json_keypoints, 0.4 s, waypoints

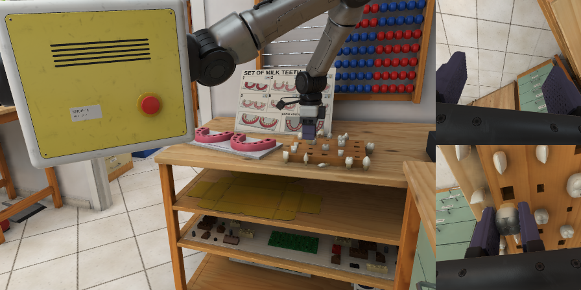R 151 -605 875, 0 0 -100, 73 -68 1, 26. L 448 15 1140, 0 0 -100, 0 -100 0, 94. Base. Camera -673 17 1196, 89 -32 -32, -36 -93 -6
{"right": {"points": [150.8, -604.9, 994.8, 134.5, -589.9, 874.7, 167.9, -621.0, 874.9]}, "left": {"points": [448.5, 15.3, 1260.2, 448.4, -41.8, 1140.3, 448.4, 72.2, 1140.2]}, "base": [0.0, 0.0, 0.000]}

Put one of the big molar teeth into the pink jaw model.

{"right": {"points": [251.3, -560.6, 998.9, 233.2, -555.2, 878.9, 269.5, -565.4, 878.9]}, "left": {"points": [448.6, 15.4, 1260.3, 448.6, -41.7, 1140.3, 448.5, 72.3, 1140.3]}}
